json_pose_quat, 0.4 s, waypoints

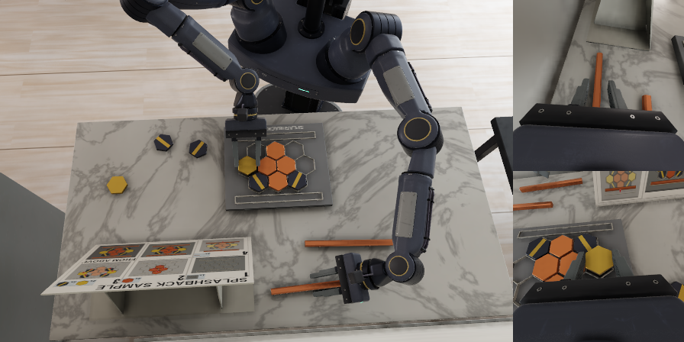R 500 10 55, 71 36 -60, 45 -89 0, 48. L 731 309 54, 40 -67 -62, -86 -52 0, 33. Base. Camera 897 208 1091, -34 -15 -93, -41 91 1
{"right": {"position": [0.500, 0.010, 0.055], "rotation": [0.102, -0.870, -0.209, -0.435], "gripper": 0.048}, "left": {"position": [0.731, 0.309, 0.054], "rotation": [0.216, 0.783, -0.442, 0.379], "gripper": 0.033}, "base": [0.000, 0.000, 0.000]}

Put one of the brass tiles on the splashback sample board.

{"right": {"position": [0.499, 0.010, 0.047], "gripper": 0.038}, "left": {"position": [0.731, 0.310, 0.054], "rotation": [0.214, 0.784, -0.442, 0.380]}}
